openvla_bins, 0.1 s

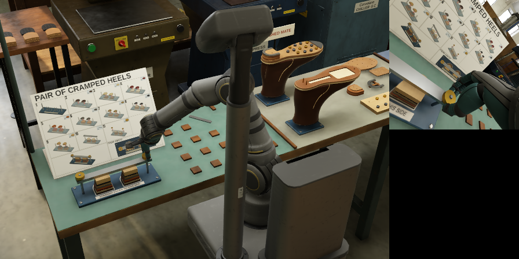R -163 86 1662, 2 81 59, -26 -56 79, 25, tips 12 19 105, 18 58 106, 4 55 106. Base. Camera 1133, -2 -81 -59

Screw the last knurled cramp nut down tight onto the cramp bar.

127 128 128 128 150 144 26 129 135 126 128 124 126 128 126 127 128 128 128
